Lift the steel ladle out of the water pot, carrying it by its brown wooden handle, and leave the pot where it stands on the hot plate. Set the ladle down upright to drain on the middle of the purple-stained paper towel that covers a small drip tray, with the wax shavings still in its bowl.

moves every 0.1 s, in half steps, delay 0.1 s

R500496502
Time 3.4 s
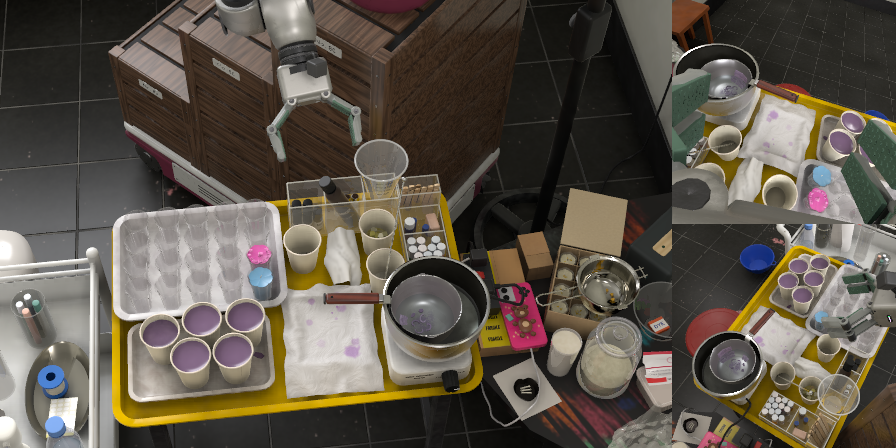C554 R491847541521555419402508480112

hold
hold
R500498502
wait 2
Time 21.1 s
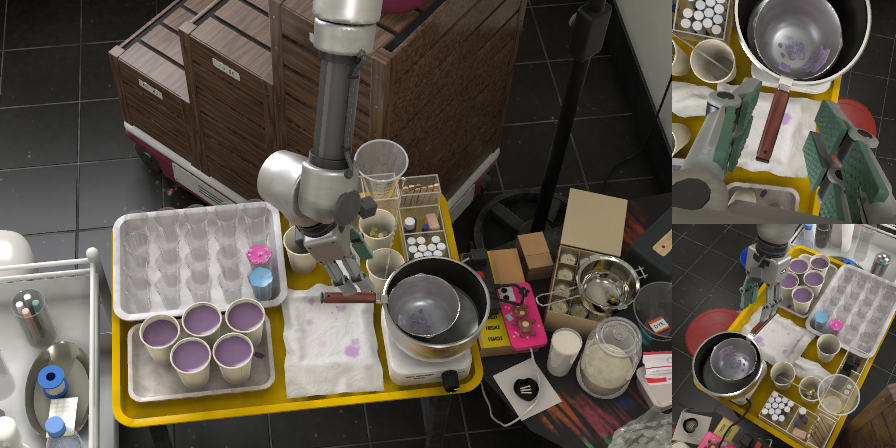C554 R503872499539592500499500400048

R499570506498504496500
R506556503
R508542503
R510528501
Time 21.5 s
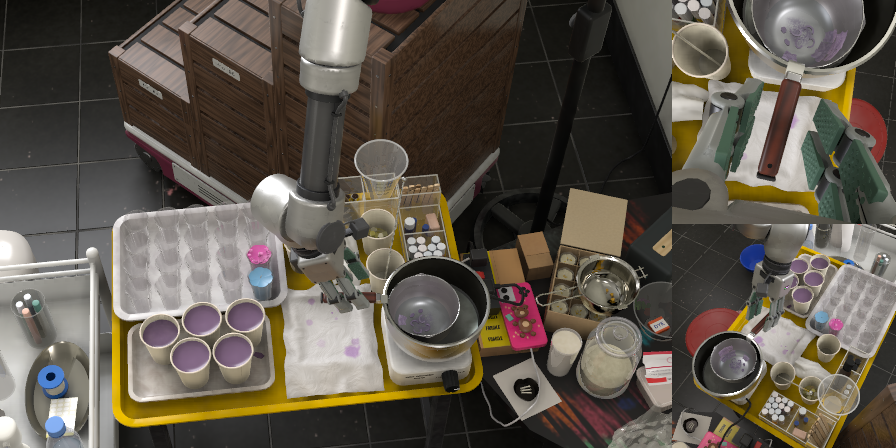C554 R503886499541591499497500400045

R508518503
R504508502
hold
hold
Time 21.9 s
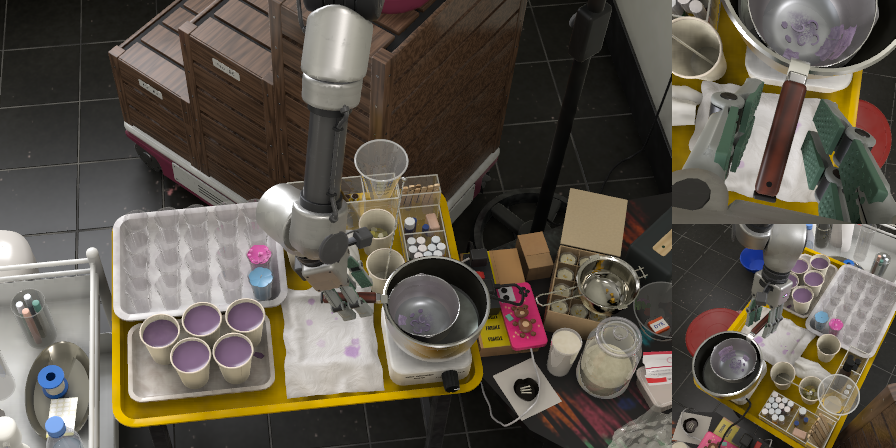C554 R505890499541591499497500400045

hold
hold
R502496500
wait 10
R500496502500500500460
R500496502500500500460
R500496502500500500460
hold
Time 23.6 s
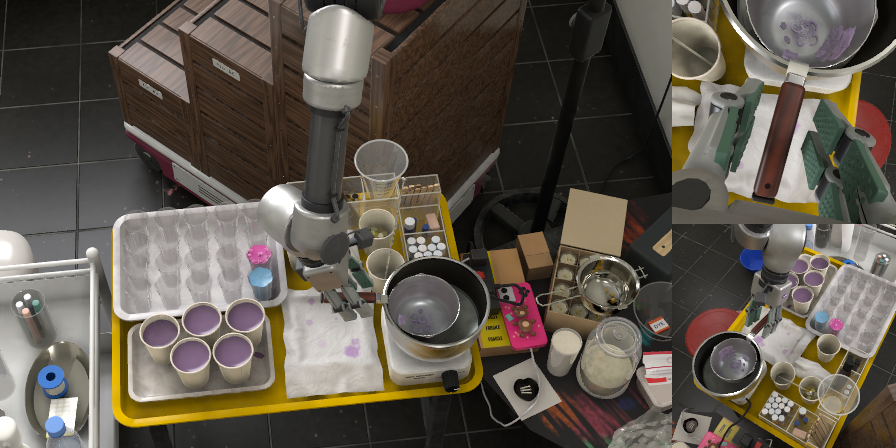C554 R505890499541591499497500400045

hold
R500496502500500500460
R500496502500500500478
hold
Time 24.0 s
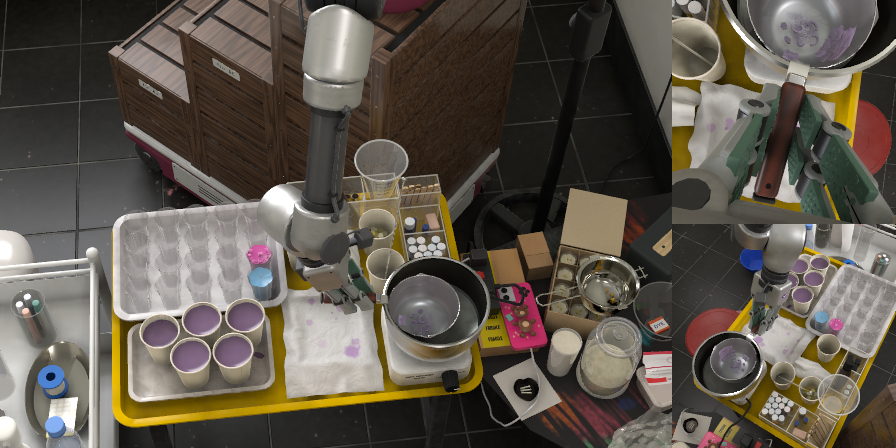C554 R505890499541591499497500400018

hold
R500486502
R500470502
R500446502500500502500
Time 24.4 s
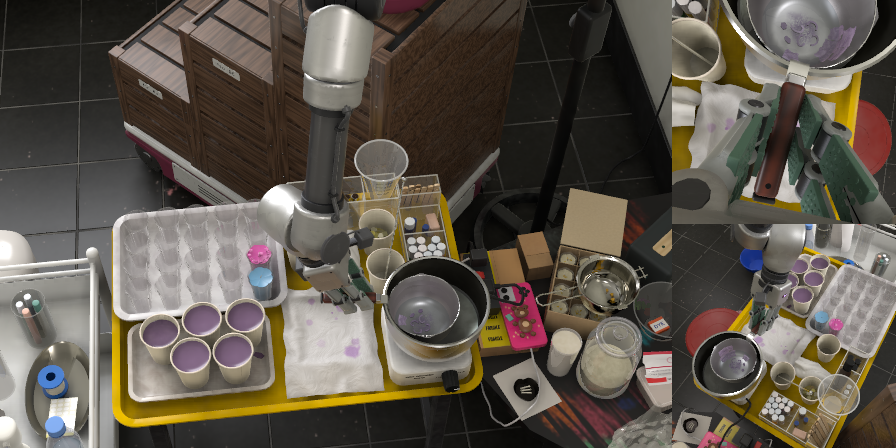C554 R505888499541591499497500400018

R500420502500500504500
R500408502
R500412502500500502500
R502430502
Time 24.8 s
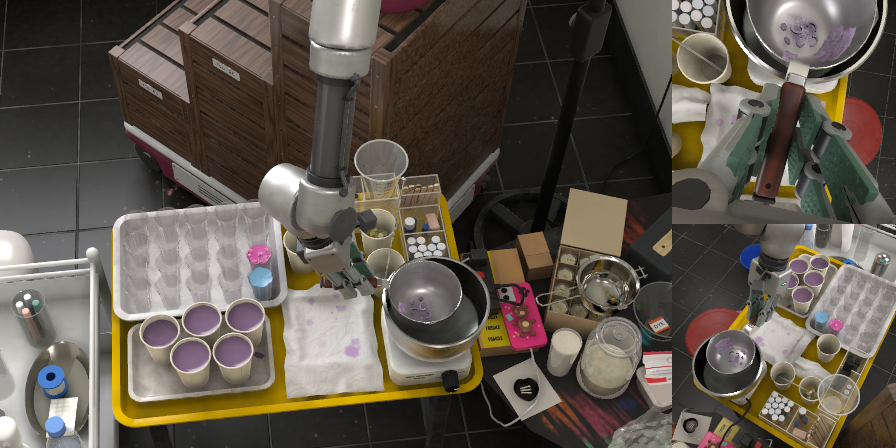C554 R505873499539592498497500400018

R500448502
R500470502500500500500
hold
hold
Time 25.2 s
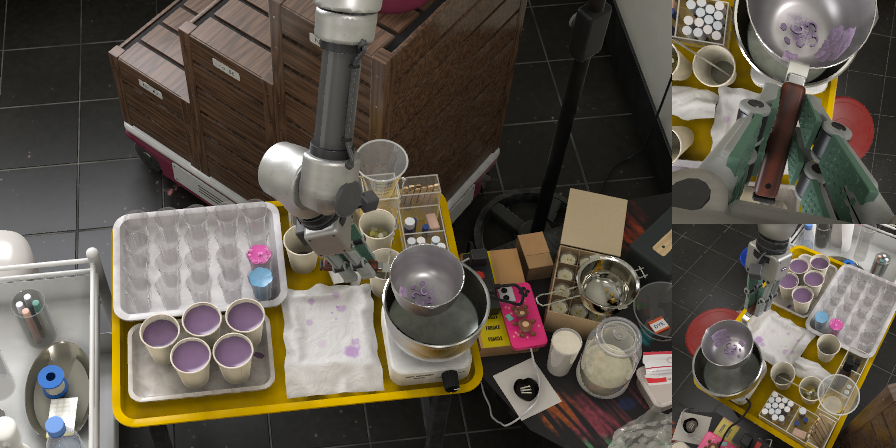C554 R505865499538593498497500400018

R500496502
hold
hold
hold
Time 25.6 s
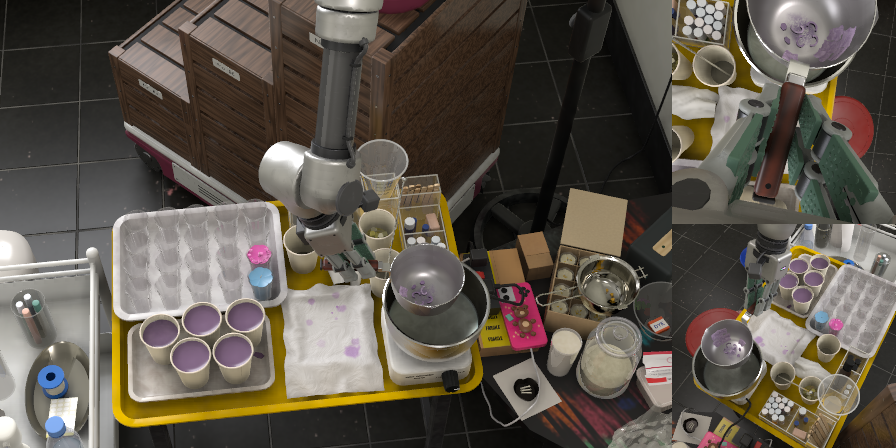C554 R505865499538593499497500400018

hold
hold
hold
hold
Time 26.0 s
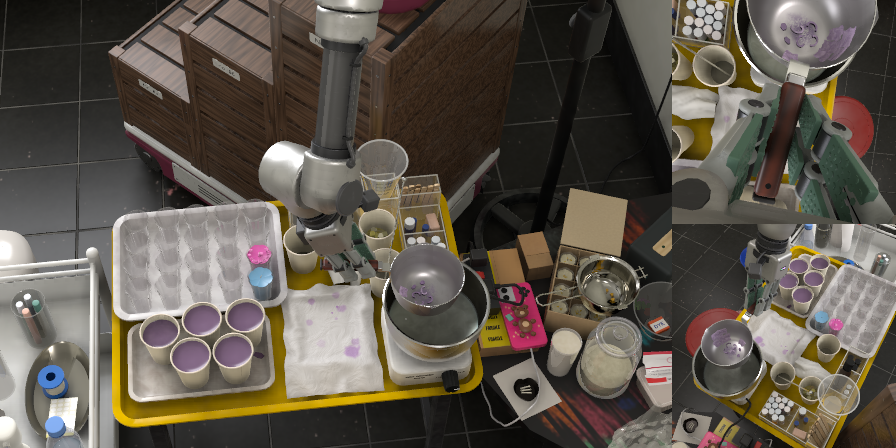C554 R505865499538593498497500400018

hold
hold
hold
hold
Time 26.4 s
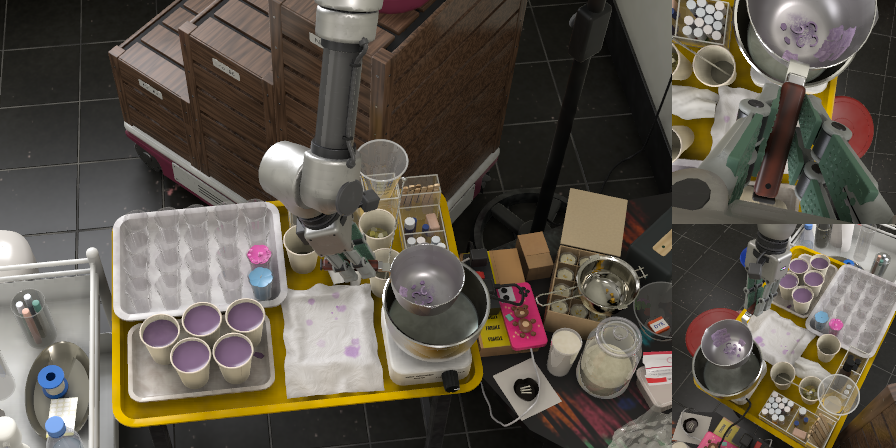C554 R505865499538593498497500400018

hold
hold
hold
R483494504
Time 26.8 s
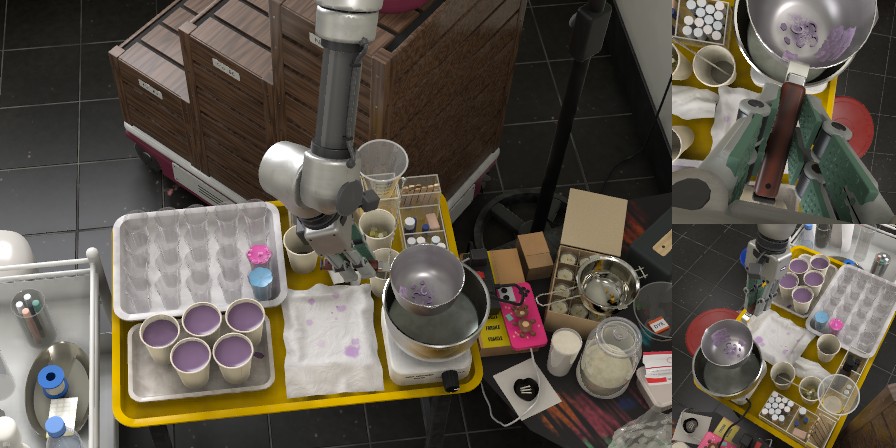C554 R505865499538593498497500400018

R465494508500502498500
R437494519500510498500
R418496529500520500500
R405500539500528500500
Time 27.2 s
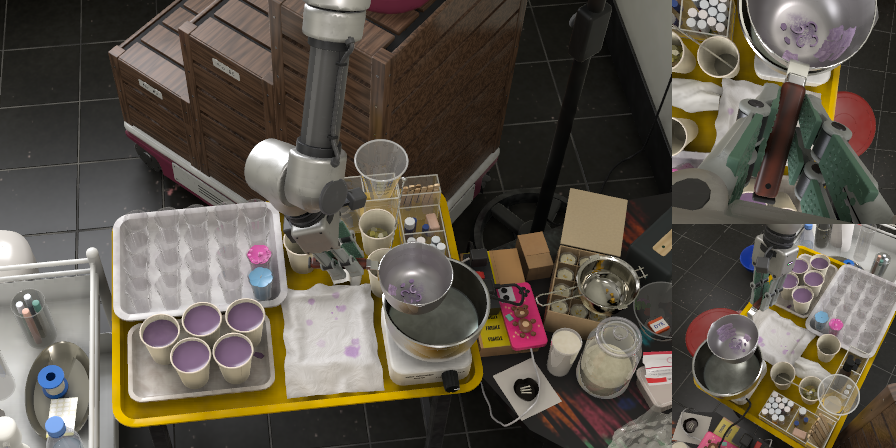C554 R496865501538592497492500400018

R404508545500534500500
R412524550500538498500
R422540547500540498500
R445568544500536500500
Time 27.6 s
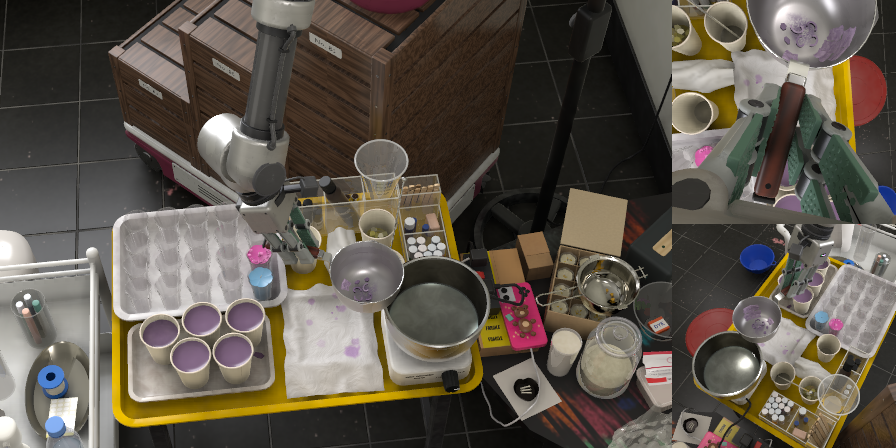C554 R478868510537592487468500405018

R466590536500530500500
R481602522500520500500
R489600511
R496586504498502500500
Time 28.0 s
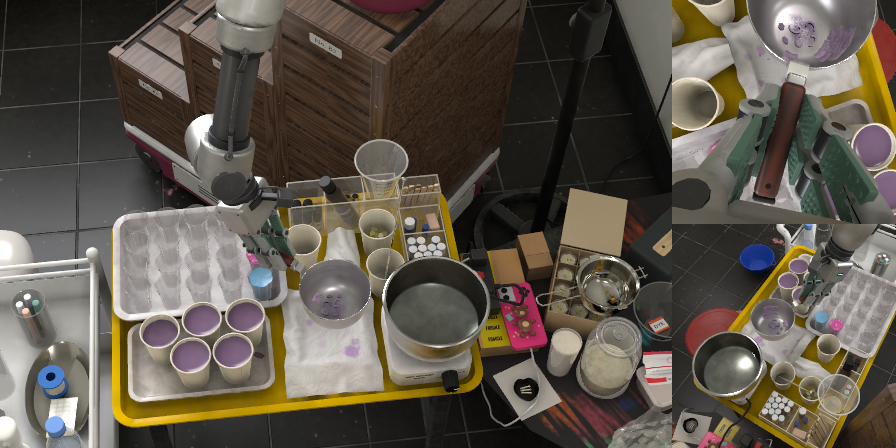C554 R471887516534592481451500413018

R500568504
R500546502
R500530502
R500520502
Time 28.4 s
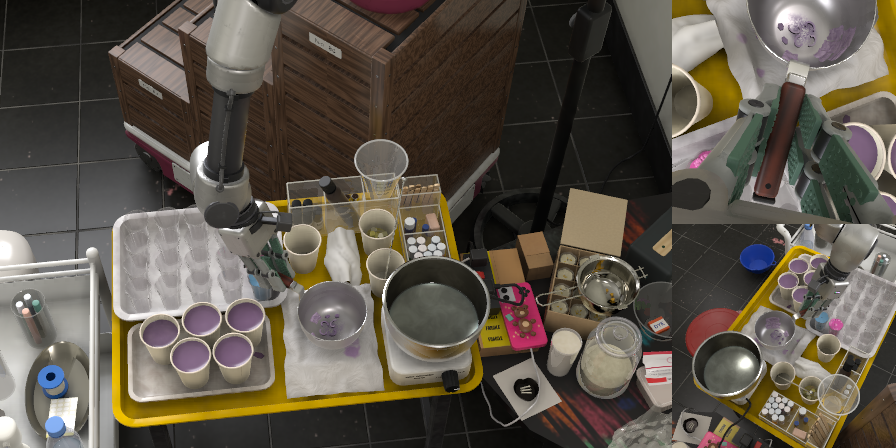C554 R471901516534592481450500413018

R500514502
R500506500
R500500502
hold
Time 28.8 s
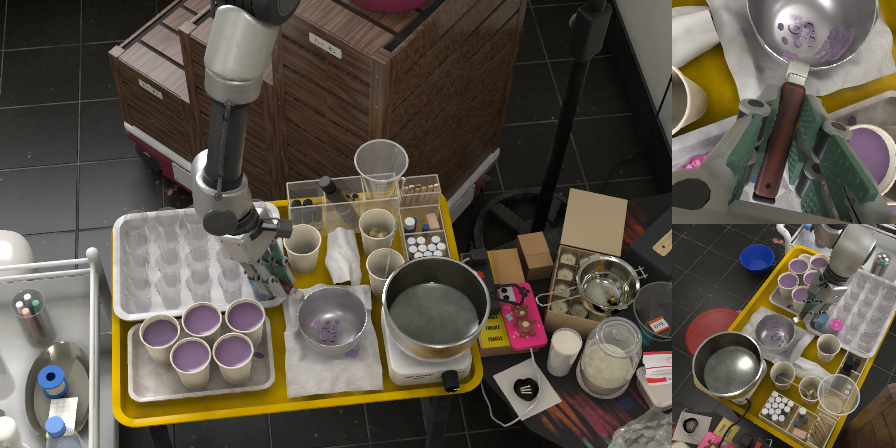C554 R471904516534592480451500413018

hold
hold
hold
hold
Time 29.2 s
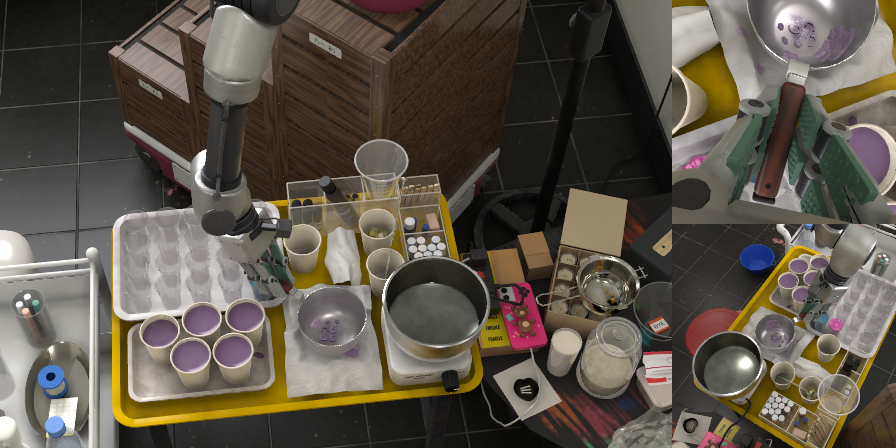C554 R471904517534592480450500413018

hold
hold
hold
hold
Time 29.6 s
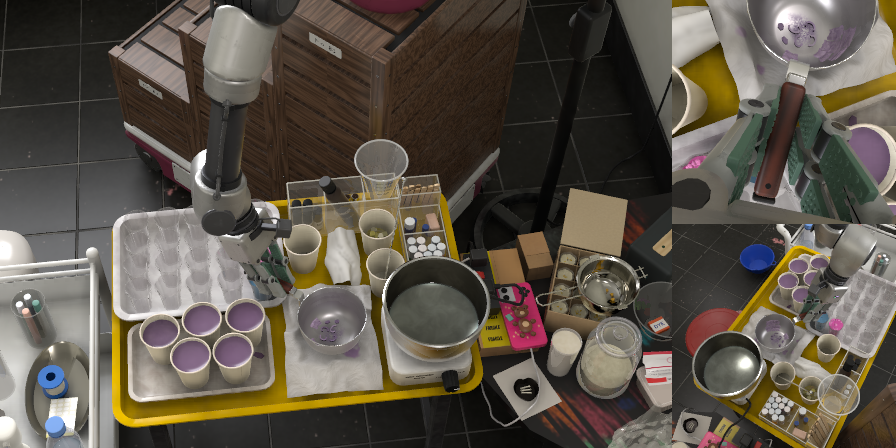C554 R471904517534592480450500413018

hold
hold
hold
hold
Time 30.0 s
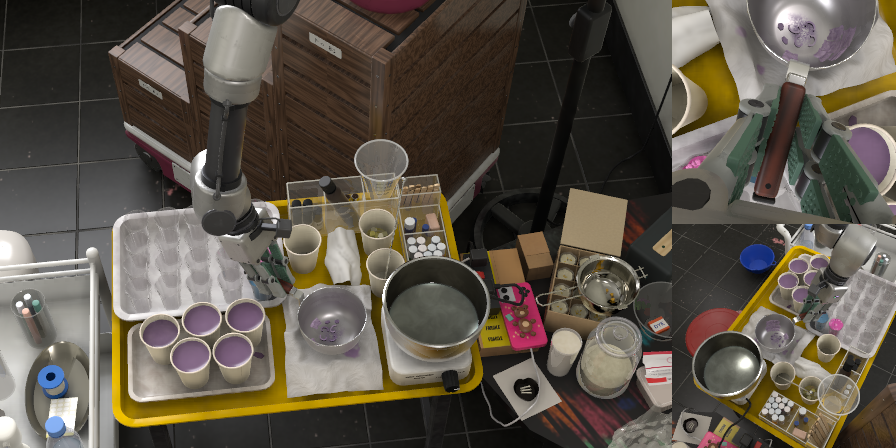C554 R471904517534592480450500413018

hold
R500498502502500502514
hold
hold
